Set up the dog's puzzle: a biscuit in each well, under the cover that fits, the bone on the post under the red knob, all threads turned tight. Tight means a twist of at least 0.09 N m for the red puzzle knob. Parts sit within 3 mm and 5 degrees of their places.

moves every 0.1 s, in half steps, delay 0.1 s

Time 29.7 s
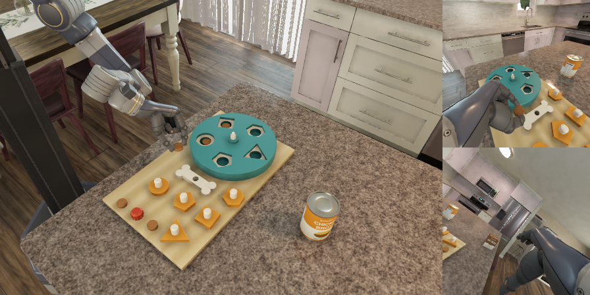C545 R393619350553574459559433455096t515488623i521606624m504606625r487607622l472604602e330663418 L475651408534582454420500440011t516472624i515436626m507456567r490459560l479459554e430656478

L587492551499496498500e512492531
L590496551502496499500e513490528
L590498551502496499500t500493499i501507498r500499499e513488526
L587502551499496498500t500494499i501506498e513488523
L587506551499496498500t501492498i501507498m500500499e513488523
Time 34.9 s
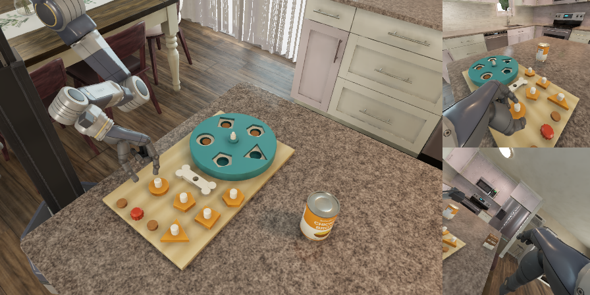C545 R393619350553574459559433455096t515488623i521606624m504606625r487607622l472604602e330663418 L451658385525582448410501457021t516478625i515428626m506456574r490460566l479461560e429655465

L446526464498506501500e487500472
L463526476e489500483
L478522489500502500500
L490514498
hold
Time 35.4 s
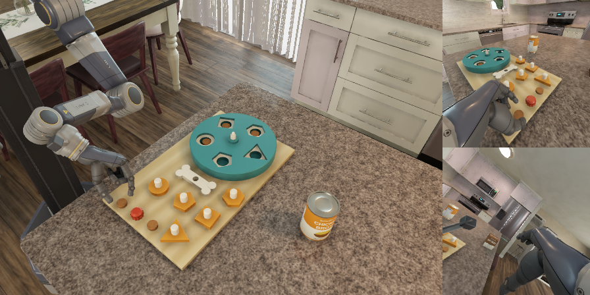C545 R393619350553574459559433455096t515488623i521606624m504606625r487607622l472604602e330663418 L438666376523582447408500461021t516478625i515428626m506456574r490460566l479461560e426655459

hold
hold
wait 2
L501500502
hold
hold
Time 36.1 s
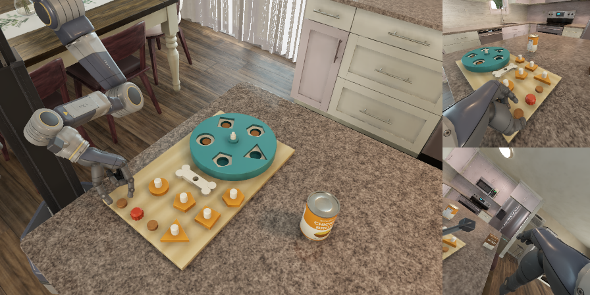C545 R393619350553574459559433455096t515488623i521606624m504606625r487607622l472604602e330663418 L438667376523582447408500461021t516478625i515428626m506456574r490460566l479461560e426655459

hold
L497506503
L497514503
L498516501
L498516501
L498514501
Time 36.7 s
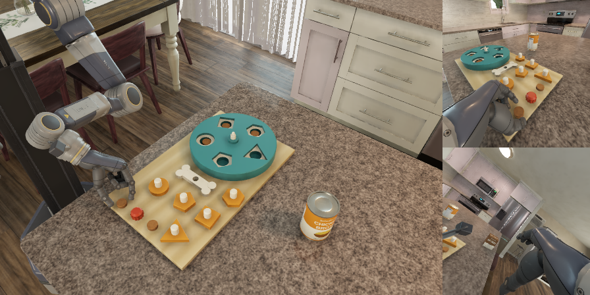C545 R393619350553574459559433455096t515488623i521606624m504606625r487607622l472604602e330663418 L437670376523582447408500461021t516478625i515428626m506456574r490460566l479461560e425656460

L498508501
hold
L498502501
hold
L498502501501500502500i499501499
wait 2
